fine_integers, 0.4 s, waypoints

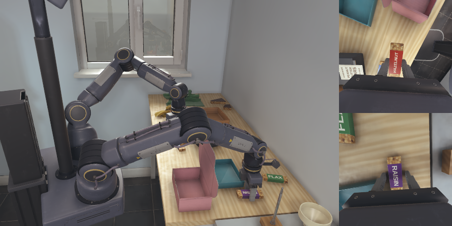R 625 -363 16, 8 -4 -100, -45 -89 0, 54. L 480 -11 128, -1 -11 -99, -100 5 1, 34. Base. Camera -44 -903 736, 42 80 -42, 89 -46 3
62523,-36265,1598,30367,-7154,1334,5392,48041,-1143,12848,21092,-22093,1120,3389,0,0,0

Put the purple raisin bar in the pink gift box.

62502,-36178,1557,30371,-7148,1350,3292,48018,-1130,12876,21092,-22095,1122,3137,5,-11,3
